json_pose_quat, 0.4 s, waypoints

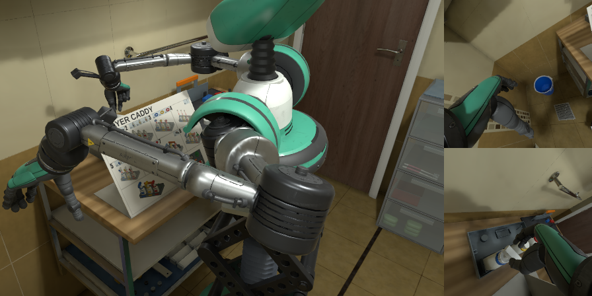R 597 -184 206, -1 -1 -100, 36 -93 0, 31, tips 15 24 125, 24 70 125, 6 70 126, -10 41 59, -22 41 53. L 301 438 335, -1 0 -100, -100 0 1, 96, tips 15 12 123, 21 -106 124, 4 -106 125, -12 -107 122, -28 -104 102. Base. Camera -162 834 797, 27 -81 -52, -94 -34 4
{"right": {"position": [0.597, -0.184, 0.206], "rotation": [0.003, 0.983, 0.184, -0.005], "gripper": 0.031, "thumb": [0.015, 0.024, 0.125], "index": [0.024, 0.070, 0.125], "middle": [0.006, 0.070, 0.126], "ring": [-0.010, 0.041, 0.059], "little": [-0.022, 0.041, 0.053]}, "left": {"position": [0.301, 0.438, 0.335], "rotation": [0.002, 0.706, -0.708, -0.002], "gripper": 0.096, "thumb": [0.015, 0.012, 0.123], "index": [0.021, -0.106, 0.124], "middle": [0.004, -0.106, 0.125], "ring": [-0.012, -0.107, 0.122], "little": [-0.028, -0.104, 0.102]}, "base": [0.000, 0.000, 0.000]}

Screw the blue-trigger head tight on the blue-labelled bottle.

{"right": {"position": [0.597, -0.184, 0.204], "rotation": [-0.004, 0.823, 0.568, -0.004], "gripper": 0.033, "thumb": [0.015, 0.023, 0.125], "index": [0.023, 0.071, 0.125], "ring": [-0.010, 0.040, 0.063], "little": [-0.021, 0.039, 0.059]}, "left": {"rotation": [0.002, 0.706, -0.708, -0.003]}}
